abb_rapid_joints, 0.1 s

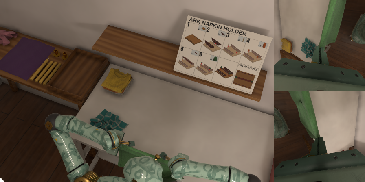R joints 154 39 -77 137 156 -119 51, 384 -132 241, 46 0 -89, 89 0 46, 4. L joints 155 51 -77 140 159 -121 44, 383 180 240, 45 0 -89, -89 0 -45, 3. Torso joints 121. Base. Camera -319 -194 1648, 58 24 -78, 38 -92 1
T_ROB_R: MoveAbsJ [154.1,39.2,-76.7,136.6,156.0,-118.9,50.8], vmax, fine, tool0;
T_ROB_R: g_MoveTo 3.6;
T_ROB_L: MoveAbsJ [155.1,50.6,-77.4,139.9,158.8,-120.8,43.9], vmax, fine, tool0;
T_ROB_L: g_MoveTo 3.4;
Set_torso [120.8];
Set_base [0.0,0.0,0.0];

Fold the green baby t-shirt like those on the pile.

T_ROB_R: MoveAbsJ [154.2,39.0,-76.8,136.3,156.4,-119.0,50.6], vmax, fine, tool0;
T_ROB_R: g_MoveTo 1.0;
T_ROB_L: g_MoveTo 1.4;
Set_base [13.9,0.0,0.0];
